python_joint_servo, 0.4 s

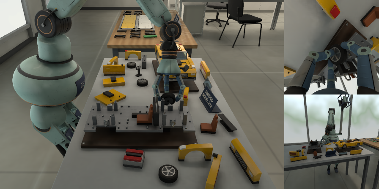R joints 19 36 97 -32 38 93, 475 -272 78, -2 -38 -92, 5 -92 38, 32, tips 0 0 142, 34 16 146, -31 14 146. Torso joints 278. Base. Camera 396 -1085 550, -2 87 -49, 100 2 0
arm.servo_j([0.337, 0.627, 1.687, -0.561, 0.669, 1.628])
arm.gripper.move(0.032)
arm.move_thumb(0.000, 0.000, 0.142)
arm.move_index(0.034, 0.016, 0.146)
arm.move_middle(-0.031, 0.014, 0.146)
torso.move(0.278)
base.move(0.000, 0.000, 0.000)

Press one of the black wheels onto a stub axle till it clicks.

arm.servo_j([0.306, 0.633, 1.725, -0.824, 0.649, 1.915])
arm.gripper.move(0.017)
arm.move_thumb(0.000, 0.010, 0.136)
arm.move_index(0.005, 0.005, 0.135)
arm.move_middle(-0.003, 0.003, 0.133)
